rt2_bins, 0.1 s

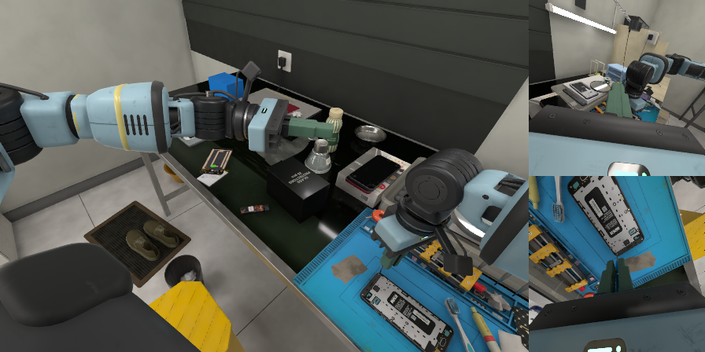R 543 -17 73, 0 1 -100, -82 58 1, 7. L 564 161 287, 34 -94 0, -94 -34 1, 0. Base. Camera 201 46 507, 63 41 -66, 55 -84 0

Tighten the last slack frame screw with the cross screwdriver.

0 128 128 127 128 128 96 244 128 128 128 128 128 128 254 128 128 128
